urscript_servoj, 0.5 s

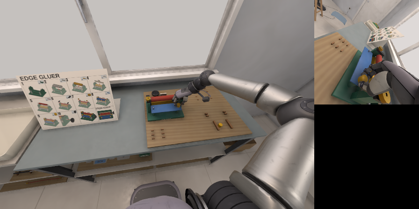R joints 130 56 40 92 -33 -56 -67, 500 -195 881, -2 2 -100, 27 96 1, 11, tips 13 29 103, 21 53 105, 4 52 104, -9 36 47. Torso joints 659. Base. Head -8 49. Camera 129 -14 1329, 65 -10 -75, -15 -99 0
servoj([2.2607, 0.9762, 0.6928, 1.5982, -0.5681, -0.9700, -1.1608])
rq_move(222)
set_thumb([0.013, 0.029, 0.103])
set_index([0.021, 0.053, 0.105])
set_middle([0.004, 0.052, 0.104])
set_ring([-0.009, 0.036, 0.047])
set_torso([0.659])
set_base([0.000, 0.000, 0.0000])
set_head([-0.1479, 0.8487])

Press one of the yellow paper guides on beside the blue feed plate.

servoj([2.2673, 0.9749, 0.6934, 1.5977, -0.5678, -0.9745, -1.1563])
rq_move(202)
set_thumb([0.013, 0.026, 0.103])
set_index([0.021, 0.057, 0.105])
set_middle([0.003, 0.056, 0.105])
set_base([0.000, 0.000, -0.0001])
